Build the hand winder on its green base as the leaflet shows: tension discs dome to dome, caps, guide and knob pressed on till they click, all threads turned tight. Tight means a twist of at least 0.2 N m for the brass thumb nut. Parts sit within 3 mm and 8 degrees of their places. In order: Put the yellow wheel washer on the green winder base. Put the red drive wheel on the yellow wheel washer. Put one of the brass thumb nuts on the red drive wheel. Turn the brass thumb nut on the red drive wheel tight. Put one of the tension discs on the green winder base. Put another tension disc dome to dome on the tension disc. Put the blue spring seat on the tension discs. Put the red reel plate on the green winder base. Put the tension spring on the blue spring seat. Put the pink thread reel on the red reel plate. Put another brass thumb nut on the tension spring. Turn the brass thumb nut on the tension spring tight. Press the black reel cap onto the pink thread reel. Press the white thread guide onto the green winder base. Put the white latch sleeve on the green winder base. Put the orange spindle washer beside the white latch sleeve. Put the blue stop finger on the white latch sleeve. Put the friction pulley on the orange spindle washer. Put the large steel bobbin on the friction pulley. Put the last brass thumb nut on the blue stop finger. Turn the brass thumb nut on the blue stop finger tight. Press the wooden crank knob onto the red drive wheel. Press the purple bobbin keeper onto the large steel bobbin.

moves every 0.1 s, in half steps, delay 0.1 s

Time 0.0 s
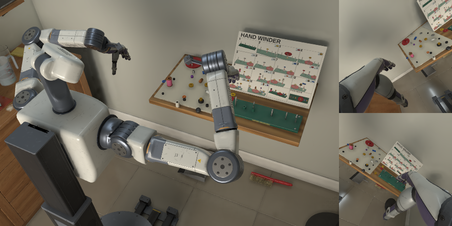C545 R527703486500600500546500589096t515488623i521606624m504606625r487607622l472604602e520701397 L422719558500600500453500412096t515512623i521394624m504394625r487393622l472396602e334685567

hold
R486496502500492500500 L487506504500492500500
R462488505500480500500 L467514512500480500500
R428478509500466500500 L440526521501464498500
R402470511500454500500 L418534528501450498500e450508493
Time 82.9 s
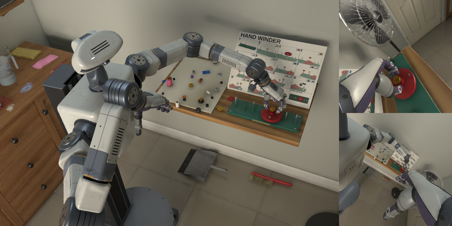C545 R465679429500600500553500585096t515488623i521606624m504606625r487607622l472604602e427679348 L593778531500600500409500542031t515476624i524430626m506430625r490459565l478460559e504719588

L503500499500392500500
L503500499501384498500
L503500499500384500500t500495500i499506500m500504500
L500500500502398501500
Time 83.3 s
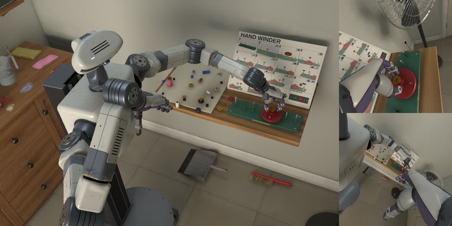C545 R465679429500600500553500585096t515488623i521606624m504606625r487607622l472604602e427679348 L594778531500600499403500474031t515476624i524430626m506430625r490459565l478460559e508726582

L500500500502420501500t500495500i500506500m500504500
Lt500496500i500506500m500504500
L499502502502500501500t500501500i500501500m500504501
L499502502501552503500m500502500
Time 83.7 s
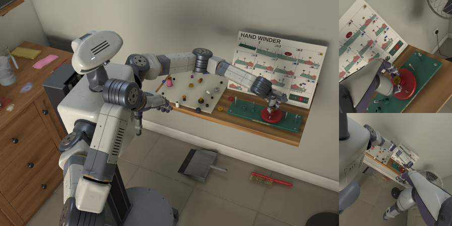C545 R465679429500600500553500585096t515488623i521606624m504606625r487607622l472604602e427679348 L594778531501600500430500429021t515472625i524436626m506434625r490459565l478460559e514730570

L499502502501592503500t500494498i499504498m500501499e460478570
L497500501499612502500t501488497i499508498m500503498r500500498l501500498
L497500501500616500500t501484496i499509498m500505498r500500497
L499500502498608499500l501500497e465468552
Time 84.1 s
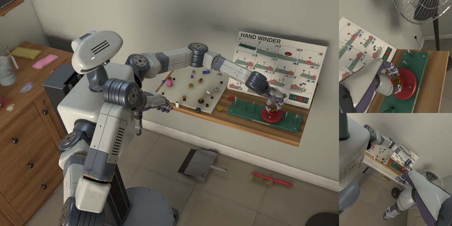C545 R465679429500600500553500585096t515488623i521606624m504606625r487607622l472604602e427679348 L594779531499600500404499471019t516471624i524437625m506436625r490459565l479460559e508727580

L500500500498596499500i499509497m500506498r500500497
L500498500498590499500t500487497r500500497l500500498
L500500500498586499500i498509497l500500498
L501500503498584499500r500500497l500500498
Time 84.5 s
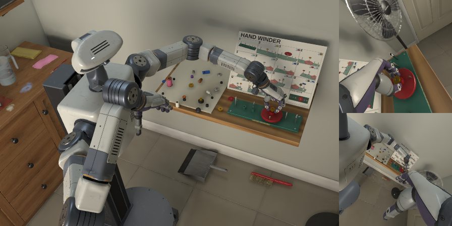C545 R465679429500600500553500585096t515488623i521606624m504606625r487607622l472604602e427679348 L594779531500600501407499538018t515470624i524438626m507436625r490459561l479460556e504722587

L499500502498586499500
L500500500499592502500t501487496r499499497l500499498
L502500501499594502500
L502500501499594502500
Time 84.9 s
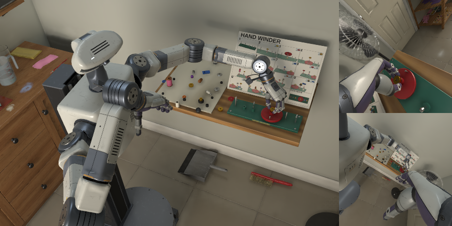C545 R465679429500600500553500585096t515488623i521606624m504606625r487607622l472604602e427679348 L594779531500600501444499583018t515470624i524438626m507436625r490459558l479460553e507725583

L502500501500594500500r500499499l500499498
L500500500500580500500t500494499i499505499m500503499l500500499
L500500500500554500500t499500500i500501500m500501500r500500501l500500501
L500500500500526500500t499502500i500498500m500498500r500501501
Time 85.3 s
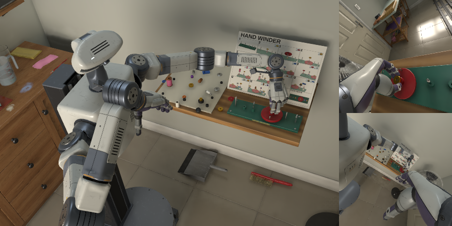C545 R465679429500600500553500585096t515488623i521606624m504606625r487607622l472604602e427679348 L594779531500600500501500600018t516470624i524437626m507437625r490458557l478459551e518725565

Lt500504500i500496500m500495500
Lt499505500i500492500m500493500r500500502l500500501
Li500494500r500501504l501502503
Li500497499m500498500l500501503
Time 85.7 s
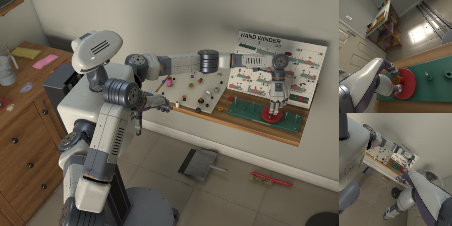C545 R465679429500600500553500585096t515488623i521606624m504606625r487607622l472604602e427679348 L594779531501600500513500599027t516475625i524433626m507432625r490459558l478459553e521724560

L500500500500496500500r500502503
L500500500500470500500t500499500r500501503l500500502e480508548
L499500502500442500500t500499500r500500502
L497500501500418500500r500500502l501500502
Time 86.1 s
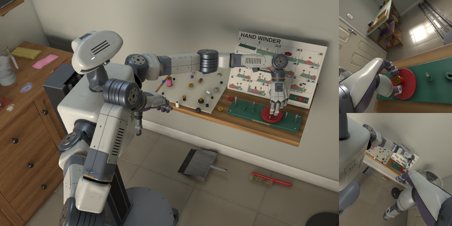C545 R465679428500600500553500585096t515488623i521606624m504606625r487607622l472604602e427679348 L594779531500600500506500600032t515477625i524430625m507430625r490461563l478460556e519725563

L497498501498404499500e439500599
L498498499498402499500r500500502l501500502
L499498497498406499500r500499501
L500500496498414499500r500499501
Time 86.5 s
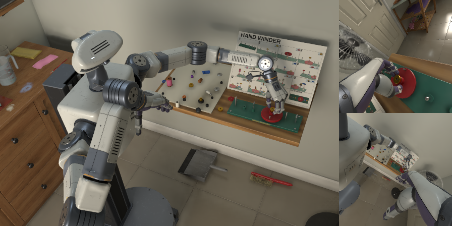C545 R465679429500600500553500585096t515488623i521606624m504606625r487607622l472604602e427679348 L594779532500600501442499582031t515476625i524430625m507430625r490461565l479461559e506724584

L501500498498418499500
L498500499498418499500e487502513
L500500500498416499500e494522499
L500500500500408500500e503542481
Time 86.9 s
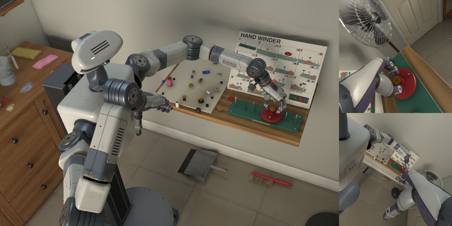C545 R465679429500600500553500585096t515488623i521606624m504606625r487607622l472604602e427679348 L594778531500600500411500545031t515476625i524430625m507430625r490460566l479461559e504723587

L503500499500394500500
L501500498500384500500
L503500499503380499500t500498499m500501500
L500500500502390501500t500494499i500504500m500505500
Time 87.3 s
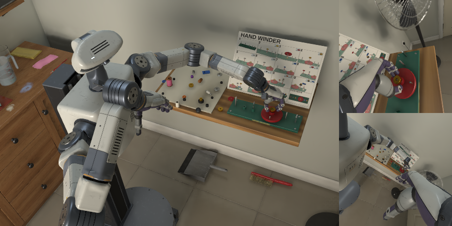C545 R465679429500600500553500585096t515488623i521606624m504606625r487607622l472604602e427679348 L594779531500600499402500478031t515476625i524430625m507430625r490460566l479461559e506730581

L500500500502408501500t500495500
L498500499502438501500m500505500
L500500500502470501500t500502500i500504500m500505500
L500502500501490503500m500505500
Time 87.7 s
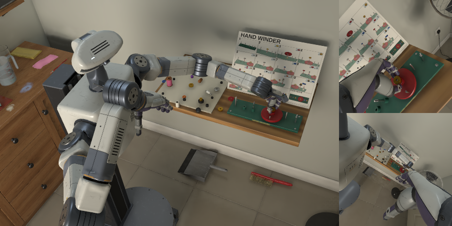C545 R465679429500600500553500585096t515488623i521606624m504606625r487607622l472604602e427679348 L594778531501600499434500425023t515472625i524434625m507435625r490460566l479461559e513735568

Li500504501m499500500
L498500499i500504500
Li500505500
Lt501491498i499505498m500506498
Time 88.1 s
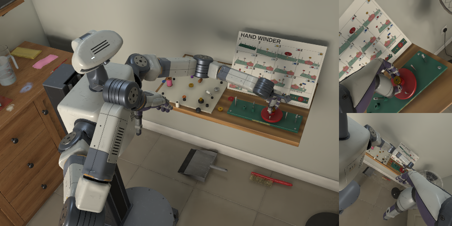C545 R465679429500600500553500585096t515488623i521606624m504606625r487607622l472604602e427679348 L594778531500600500437500422023t515474624i524437626m506436626r490460566l479461559e514735566

Lt502476493i498512496m500513495r500500497l500500498
L500500500500510500500t504464485i496519492m499519491
L500500500500522500500t503468487i497517493m499515493r500500497l501500497
L500500500500550500500t502475491i497514495m500512495r500500497e479488546
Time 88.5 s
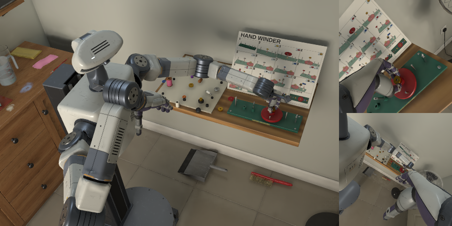C545 R465679429500600500553500585096t515488623i521606624m504606625r487607622l472604602e427679348 L594778531500600500434500425016t515470623i524438625m505439624r490460563l479460558e513735568

L500500500500580500500r500500497l501500498
L500500500500598500500r500500497l500500498
L498500499500604500500t503471488i498516494m500514494r500500497l500500498
L498502499498606499500t504468486i497518493m500516492l500500498e462468562
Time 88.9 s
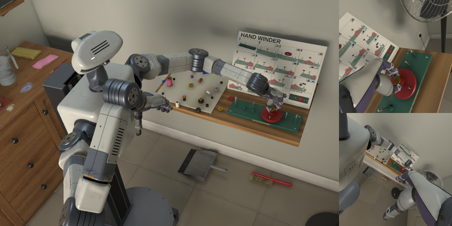C545 R465679429500600500553500585096t515488623i521606624m504606625r487607622l472604602e427679348 L594778531500600500408500460017t515470624i523438625m506439625r490460561l479460555e509732577

L498500499498604499500t504464483i497520492m499517491r500499497l500499498
L498500499497600501500m499518491l500499498
L500500500497592501500t504465484e495486511
L500500500498586499500r499499499l500499499
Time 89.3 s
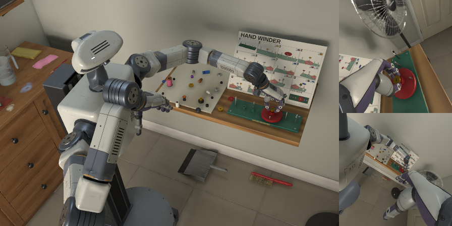C545 R465679429500600500553500585096t515488623i521606624m504606625r487607622l472604602e427679348 L594779531499600501407499537016t514469623i525438625m506439625r491459557l479459552e503727586

L500500500498586499500
L498500499500586500500
L500500500500594500500i495518492r500498499l500499499
L498500499500598500500
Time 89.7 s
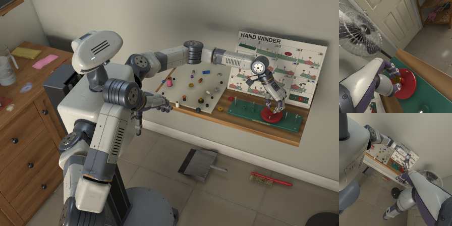C545 R465679429500600500553500585096t515488623i521606624m504606625r487607622l472604602e427679348 L594779531500600500436500577016t514470624i525439625m507438625r490459557l478459552e506728583

L498500499500584500500
L500500500500568500500t505468486i497518493m498517492
L500500500500558500500t504475490i498514495m499513494
L500500500500552500500i498513495
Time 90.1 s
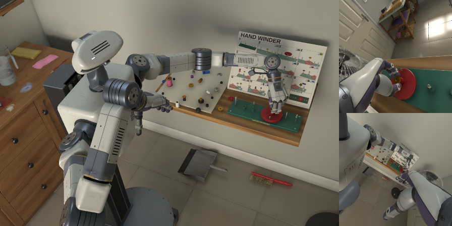C545 R465679429500600500553500585096t515488623i521606624m504606625r487607622l472604602e427679348 L594779531500600500488500599016t514470624i524438625m506439625r490457556l478458551e515728570

L500500500502534501500t504474490i497514495
Lt503475491i497513495
Lt503473490i497514495m499513494
L497500501500500500500t503475490i498513495m499512494
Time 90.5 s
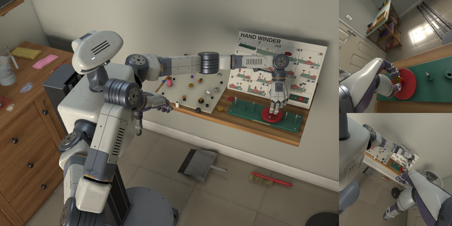C545 R465679429500600500553500585096t515488623i521606624m504606625r487607622l472604602e427679348 L594779531500600500513500599017t515470624i524438625m506439625r490457556l478458551e521725559

Lt503473490i498514495m499513494
Lt504469487i497516494m500515493
Lt502484495i498508497m500508497
Lt500501500i499500500m501500500
Lt500502500i500498500m500498500
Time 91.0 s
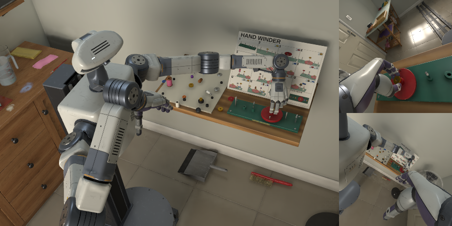C545 R465679429500600500553500585096t515488623i521606624m504606625r487607622l472604602e427679348 L594779531500600500513500599017t515471624i524438625m506439625r490457556l478458551e521725559

Lt500504500i500496500m500496500
Lt500505500i500493500m500493500r500501502l500501501
Lm500492500r500503503l501502505
Lt500502501m500495500r500502506l500501503
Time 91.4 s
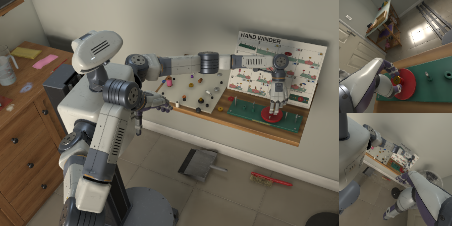C545 R465679429500600500553500585096t515488623i521606624m504606625r487607622l472604602e427679348 L594779531500600500513500599026t515475624i524434625m506434625r490457556l478458551e521725559

Li500499500m500499500r500501504l501502505
Ll500500503
Lr500499504l500500503
Ll500500502
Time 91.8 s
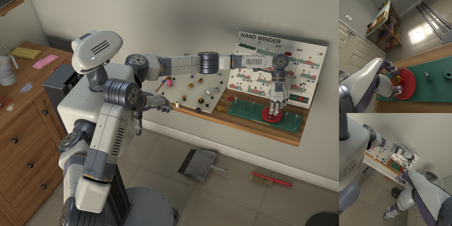C545 R465679429500600500553500585096t515488623i521606624m504606625r487607622l472604602e427679348 L594779531500600500513500599032t515477625i524430625m506430625r490460561l478460556e521725559

Lr500500502
Lr500500502
L500500500500496500500r500501501l501500501
L502500501500470500500
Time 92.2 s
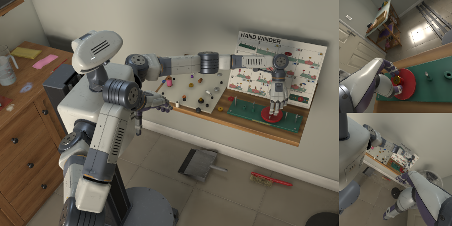C545 R465679429500600500553500585096t515488623i521606624m504606625r487607622l472604602e427679348 L594779531500600500512500599031t515477625i524430625m506430625r490459565l478460559e521725559

L501500503500442500500l500501501e452520586
L500500504500416500500l500501501
L497498501500404500500
L498498499498400499500
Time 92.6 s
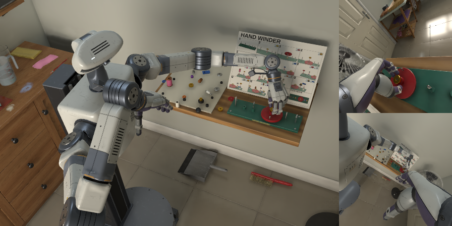C545 R465679429500600500553500585096t515488623i521606624m504606625r487607622l472604602e427679348 L594779532499600501472499596031t515477625i524430625m506430625r490460566l479461560e514728572

L499498497499406497500
L499500497499412497500
L499500497499414497500
L500500500498414499500
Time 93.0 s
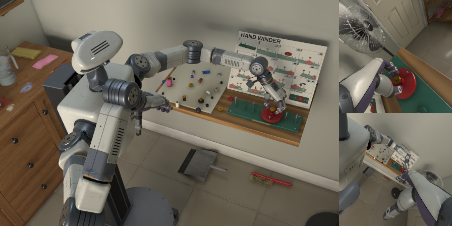C545 R465679429500600500553500585096t515488623i521606624m504606625r487607622l472604602e427679348 L594779531500600501421499561031t515477625i524430625m506430625r490460566l479461560e504727585

L501500498498412499500
L501500498500404500500
L501500498500398500500
L503498499500390500500
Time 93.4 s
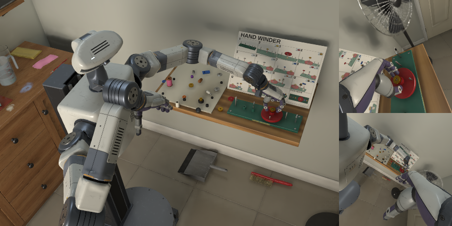C545 R465679429500600500553500585096t515488623i521606624m504606625r487607622l472604602e427679348 L593779531500600500400500504031t515477625i524430625m506430625r490460566l479461560e504727586

L502498501500386500500
L500500500502382501500
L500502500502382501500e553522399
L501500498502384501500
